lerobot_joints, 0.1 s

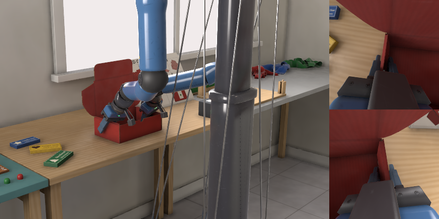R joints -33 -7 82 -35 -58 42, 438 -110 30, 54 -23 -81, 2 -96 29, 30. L joints -26 -12 88 -29 -51 36, 437 138 41, 57 15 -81, 0 -98 -19, 22. Torso joints 832. Base. Camera -1091 1334 675, 67 -69 -27, -71 -70 1
{"right_j1.pos": -33.3, "right_j2.pos": -7.5, "right_j3.pos": 81.7, "right_j4.pos": -35.5, "right_j5.pos": -57.8, "right_j6.pos": 42.1, "right_grip.pos": 32, "left_j1.pos": -25.8, "left_j2.pos": -12.4, "left_j3.pos": 88.5, "left_j4.pos": -29.5, "left_j5.pos": -51.4, "left_j6.pos": 36.2, "left_grip.pos": 24, "t1.pos": 831.6, "forward.pos": 0.0, "left.pos": 0.0, "turn_left.pos": 0.0}

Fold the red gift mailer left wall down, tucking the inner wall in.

{"right_j1.pos": -33.8, "right_j2.pos": -6.9, "right_j3.pos": 79.5, "right_j4.pos": -38.1, "right_j5.pos": -57.0, "right_j6.pos": 44.5, "right_grip.pos": 29, "left_j1.pos": -26.5, "left_j2.pos": -11.2, "left_j3.pos": 85.7, "left_j4.pos": -32.2, "left_j5.pos": -52.3, "left_j6.pos": 37.9, "left_grip.pos": 16, "t1.pos": 830.8, "forward.pos": 0.0, "left.pos": 0.0, "turn_left.pos": 0.0}
